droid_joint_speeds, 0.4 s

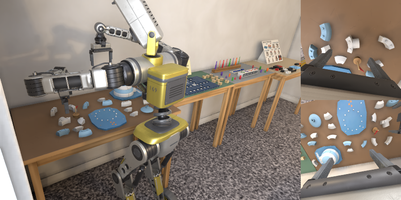R joints 102 6 -82 71 -81 103 -106, 468 19 316, 0 0 -100, 12 99 0, 110. L joints 78 61 -89 103 82 -82 118, 434 293 106, 0 0 -100, 97 -25 0, 110. Torso joints 398. Base. Camera -666 698 701, 64 -63 -44, -69 -73 5

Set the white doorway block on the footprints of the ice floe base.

[0.12, 0.48, -0.19, 0.19, 0.15, -0.04, 1.00, 0.59, -0.17, -0.06, -0.02, -0.24, -0.09, 0.18, 0.56, 0.35, -0.001, 0.000, 0.000, 0.000]
